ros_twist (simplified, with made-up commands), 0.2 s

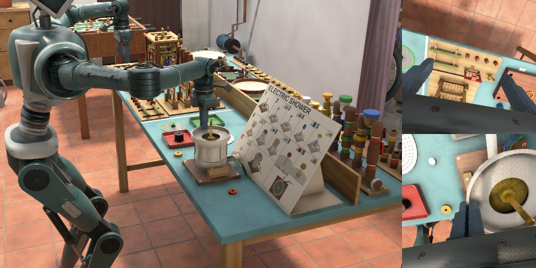R 477 -314 146, 0 1 -100, 0 -100 -1, 2. L 360 294 253, 0 0 -100, 0 100 0, 110. Base. Camera -124 -1718 791, 35 84 -41, 92 -39 0

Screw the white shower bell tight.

right_twist: {linear: {x: 0.038, y: -0.007, z: 0.000}, angular: {x: -0.02, y: -0.03, z: -0.63}}
right_gripper: {position: 0.000}
left_twist: {linear: {x: 0.000, y: 0.000, z: 0.000}, angular: {x: 0.00, y: 0.00, z: 0.00}}
left_gripper: {position: 0.110}
cmd_vel: {linear: {x: 0.000, y: 0.000}, angular: {z: 0.00}}
